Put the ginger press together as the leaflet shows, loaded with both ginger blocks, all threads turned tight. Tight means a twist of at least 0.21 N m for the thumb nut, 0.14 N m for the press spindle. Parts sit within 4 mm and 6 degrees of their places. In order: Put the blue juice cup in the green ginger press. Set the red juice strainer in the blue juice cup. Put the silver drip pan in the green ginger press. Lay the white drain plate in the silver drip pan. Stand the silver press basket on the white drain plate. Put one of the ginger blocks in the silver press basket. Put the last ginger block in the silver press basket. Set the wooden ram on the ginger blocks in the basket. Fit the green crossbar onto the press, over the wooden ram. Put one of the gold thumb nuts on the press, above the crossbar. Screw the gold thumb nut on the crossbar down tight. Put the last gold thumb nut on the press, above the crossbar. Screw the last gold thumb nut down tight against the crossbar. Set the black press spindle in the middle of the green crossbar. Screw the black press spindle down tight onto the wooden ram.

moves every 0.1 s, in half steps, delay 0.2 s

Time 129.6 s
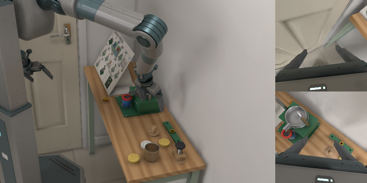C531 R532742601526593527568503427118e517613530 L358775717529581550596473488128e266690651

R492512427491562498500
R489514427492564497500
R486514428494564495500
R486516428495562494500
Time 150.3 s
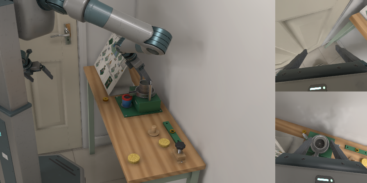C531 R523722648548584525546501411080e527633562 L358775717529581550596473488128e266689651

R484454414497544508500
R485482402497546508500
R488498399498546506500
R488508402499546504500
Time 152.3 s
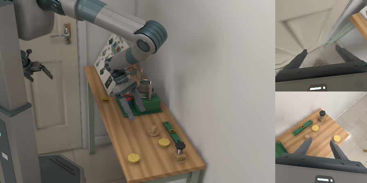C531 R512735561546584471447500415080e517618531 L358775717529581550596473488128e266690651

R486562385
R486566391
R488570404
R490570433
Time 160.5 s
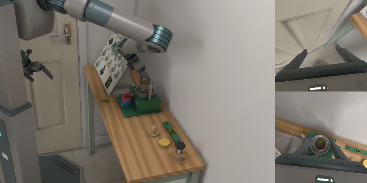C531 R525731650547585525547499412080e528634567 L358775717529581550596473488128e266689651

R479410472500508500500
R480404450500512500500
R485414422500514500500
R496440398500516500500
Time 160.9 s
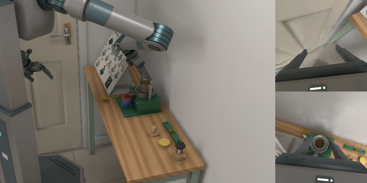C531 R523720647548585523544500410080e528628562 L358775717529581550596473488128e266689651

R507470383500516500500
R517500376500518500500
R521522374499518502500
R525536379498518499500
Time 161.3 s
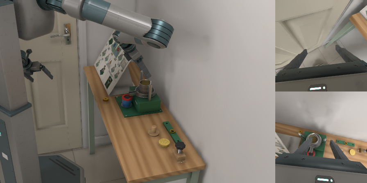C531 R522711630550585519536500407080e524620546 L358775717529581550596473488128e266689651

R528546381498518499500
R528552384498518499500
R530556388500520500500
R529560390500520500500
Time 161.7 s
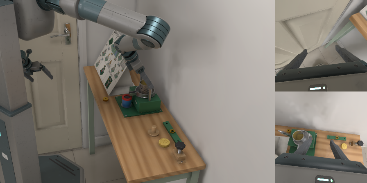C531 R528719606552585512524499403080e519613533 L358775717529581550596473488128e266690651

R531564391501518498500
R531568394500518497500
R532570397500518497500
R534572401498518499500
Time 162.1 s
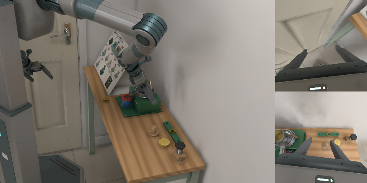C531 R533728589553584508514500401080e516610528 L358775717529581550596473488128e266690651

R534574403500516500500
R534578411501514498500
R532580417500514497500
R531576434500512497500
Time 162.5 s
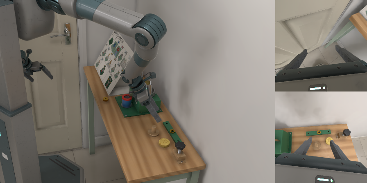C531 R540743570554584502503500400080e516613529 L358775717529581550596473488128e266690651

R528570459498510499500e513546532
R521554478e513538532
R512530494e507526520
R504512498e504510511
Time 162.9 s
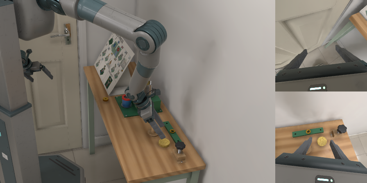C531 R545756561555583498497500400080e518621534 L358775717529581551596473488128e266690651

Re500504503
hold
hold
hold
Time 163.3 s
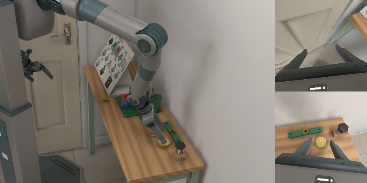C531 R546758561555583498497500400080e518622535 L358775717529581550596473488128e266689651

R504514498
R510532497
R514542498
R514538498501500498500
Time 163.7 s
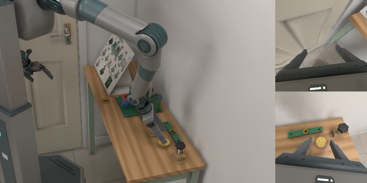C531 R547759561555583498497500400080e519624536 L358775717529581550596473488128e266689651

R507522500
hold
hold
hold
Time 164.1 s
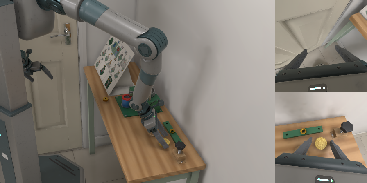C531 R549766560556583498497500400080e519628539 L359775717529581550596473488128e266689651

R498498499500500500474
hold
hold
R498498499500500500497
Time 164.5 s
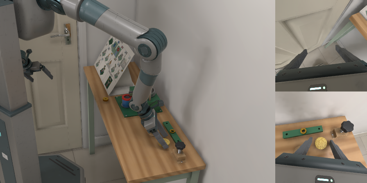C531 R549766560556583498497500400055e519628539 L358775717529581550596473488128e266689651

hold
hold
R497494500500500500490
R496478502500500500490
R495456506500498500500
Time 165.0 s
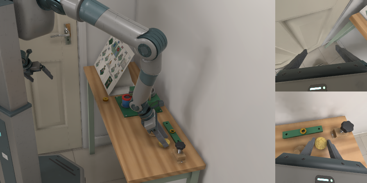C531 R549766560556583499497500400054e519628539 L358775717529581551596473488128e266689651

R491428523500494500500
R488408540500490500500
R479400562500488500500
R474400575502486501500
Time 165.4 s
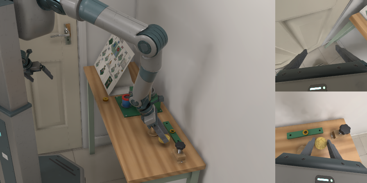C531 R548756563555583500499500400054e518620534 L358775717529581551596473488128e266689651

R470404585502484501500
R470406592502482501500
R467410595500482500500
R468414598500482500500
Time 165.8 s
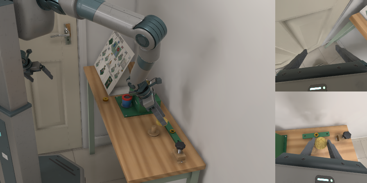C531 R543739577554584505509500400054e516611529 L358775717529581551596473488128e266689651

R465420601500482500500
R466424604500480500500
R463428607500480500500
R462434611501480498500
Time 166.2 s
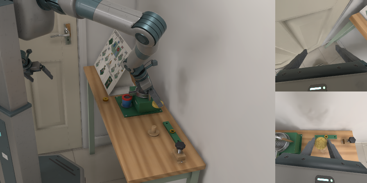C531 R538725595553584511519500402054e516609529 L358775717529581551596473488128e266689651

R460440615501482498500
R459448616501482498500
R459456619500482500500e535538571
R458466621500482500500e539540586
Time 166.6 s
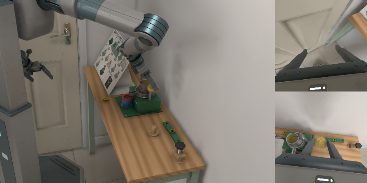C531 R531715614552584517531500405054e519613535 L358775717529581551596473488128e266689651

R459482624501482498500
R458502621501484498500
R463530607501486498500
R469554586501486498500
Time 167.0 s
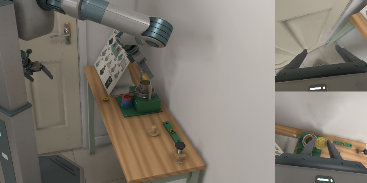C531 R525711635550584522540500409054e526621551 L358775717529581550596473488128e266690651

R478566553
R485564527501492498500
R492544507
R496524502
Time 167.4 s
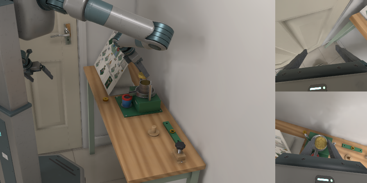C531 R521721647549583525546500411054e528631564 L358775717529581550596473488128e266690651

hold
hold
hold
hold
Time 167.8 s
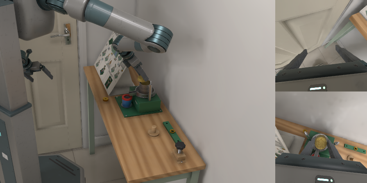C531 R520725648549583526547500412054e528633565 L358775717529581550596473488128e266690651

hold
R509498504
R522502511502500501500
R528506513
R522512511
R511514506
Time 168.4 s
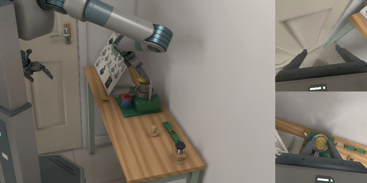C531 R523725649549583526547500412054e528632565 L358775717529581550596473488128e266690651

R503514502
R498514499
R497514498
R498514499
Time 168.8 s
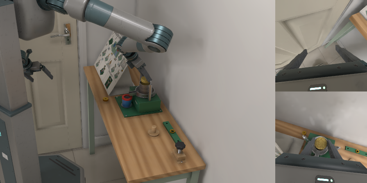C531 R525728650549583527547501412054e528633566 L358775717529581550596473488128e266690651

R497512500
hold
hold
R498498499
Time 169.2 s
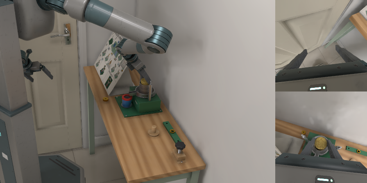C531 R525731650549583527547501412054e527635566 L358775717529581550596473488128e266690651

hold
hold
R498498499500500500512
hold
hold
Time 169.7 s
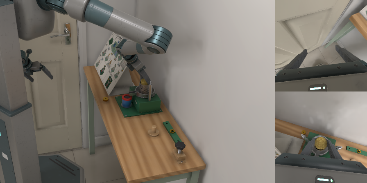C531 R525731650549583527547501412066e527635566 L358775717529581550596473488128e266690651

hold
R494484495500502500500
R486462492500504500500
R473438475500512500500
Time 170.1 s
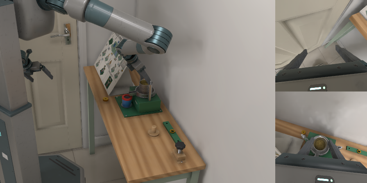C531 R525731650549583526547501412066e527635566 L358775717529581550596473488128e266690651

R458428449499526502500
R449438418498538503500e500484480
R448462395498544503500e496492475
R457490379498548503500e491498468
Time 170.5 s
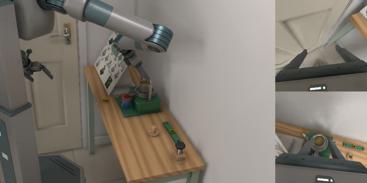C531 R519720643550584520535501406066e528632563 L358775717529581550596473488128e266689651

R468516372499548502500
R483532368498544499500
R496544368498536499500
R511552371498526499500
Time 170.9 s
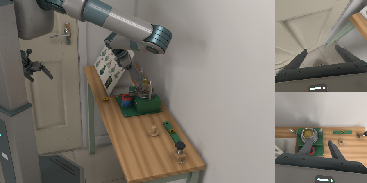C531 R513721621553585505508501400066e525631556 L358775717529581550596473488128e266689651

R523558375
R536562385
R546566390
R555570402
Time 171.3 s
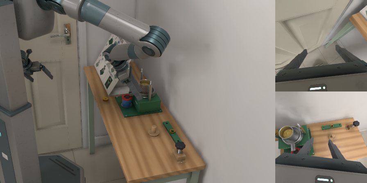C531 R517731600554584499497500400066e521627543 L358775717529581550596473488128e266689651

R561574414
R558572436
R548570458
R531556481
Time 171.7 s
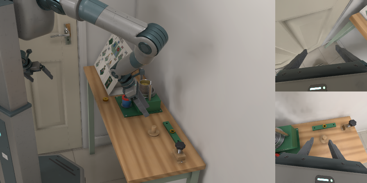C531 R529745583554584499497500400066e519623537 L358775717529581551596473488128e266689651

R515534493
R506512499
R500500500
hold
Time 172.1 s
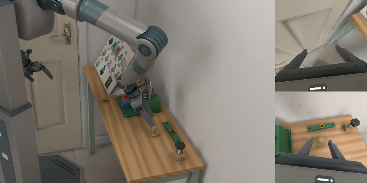C531 R532752582553585499497500400066e519626538 L359775717529581550596473488128e266689651

hold
hold
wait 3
R503514500498502499488
R510530500
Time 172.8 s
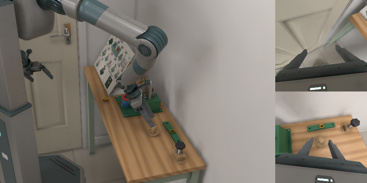C531 R532752582553584499497500400066e519626538 L358775717529581550596473488128e266689651

R516544499e505530524
R516546499e505528524
R514540498e505524524
R510532500
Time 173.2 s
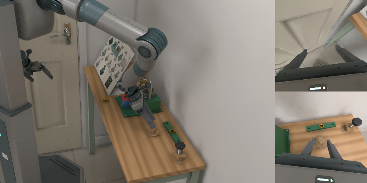C531 R534757581554584498496500400054e520631542 L358775717529581550596473488128e266690651

R506518499
hold
hold
hold
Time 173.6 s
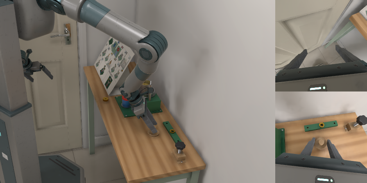C531 R536763581554584498496500400054e520633544 L358775717529581550596473488128e266690651

R497498500500500500465
hold
hold
hold
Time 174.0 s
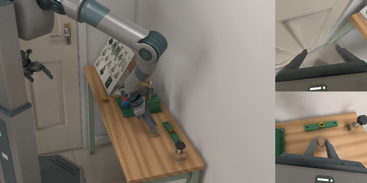C531 R536763581554584498496500400023e520633544 L358775717529581550596473488128e266690651

R497494500
R496476499500500500495
R492454504500498500500
R476430522500492500500
R459414542500486500500
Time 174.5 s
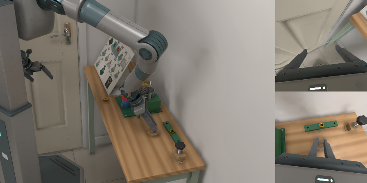C531 R536760581554584498496500400023e520631543 L359775717529581550596473488128e266690651

R442408564500480500500
R437410578500478500500
R438416591502476501500
R445420598500476503500
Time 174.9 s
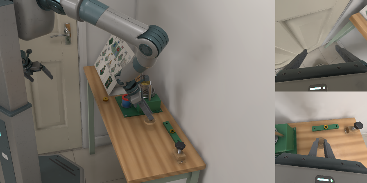C531 R528745591553585503507500400023e520625539 L358775717529581551596473488128e266690651

R450422605500474500500
R458424611500474500500
R466428614501474498500
R475432618501474498500
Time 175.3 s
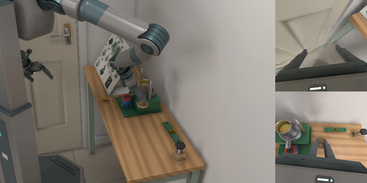C531 R519731608551585511521499402023e522626543 L358775717529581551596473488128e266690651

R485436621501474498500e524510562
R495442625501474498500
R509454623501476498500
R514470615501480498500
